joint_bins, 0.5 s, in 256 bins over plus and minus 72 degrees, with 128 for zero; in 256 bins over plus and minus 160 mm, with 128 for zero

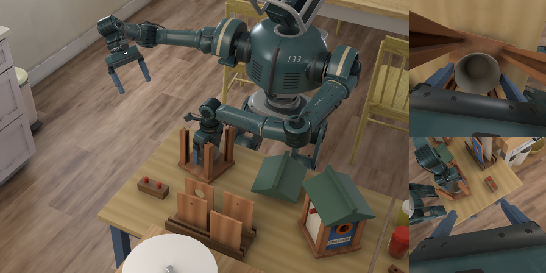R joints 49 79 -17 94 -64 102 -49, 405 -399 314, 20 55 -81, 94 -34 0, 100. L joints 78 -8 -93 84 -101 84 -11, 346 -150 59, -2 -7 -100, -97 24 0, 104. Torso joints 392. Base. Camera 1596 464 1304, -69 -34 -64, -46 89 1

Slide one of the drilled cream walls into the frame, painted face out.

128 128 128 128 128 128 128 232 131 128 131 129 130 131 129 254 128 128 128 128
